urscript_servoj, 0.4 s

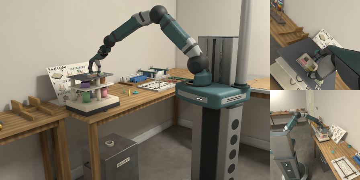R joints 59 34 85 23 7, 421 -560 1046, 7 3 -100, 43 -90 0, 38, tips 15 19 124, 21 73 125, 4 70 125. Torso joints 650. Base. Camera 972 885 1326, -49 -83 -25, -86 51 -3
servoj([1.0268, 0.5981, 1.4831, 0.4064, 0.1191])
rq_move(155)
set_thumb([0.015, 0.019, 0.124])
set_index([0.021, 0.073, 0.125])
set_middle([0.004, 0.070, 0.125])
set_torso([0.650])
set_base([0.000, 0.000, 0.0000])

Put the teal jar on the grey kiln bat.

rq_move(117)
set_thumb([0.015, 0.014, 0.124])
set_index([0.021, 0.081, 0.125])
set_middle([0.004, 0.079, 0.125])
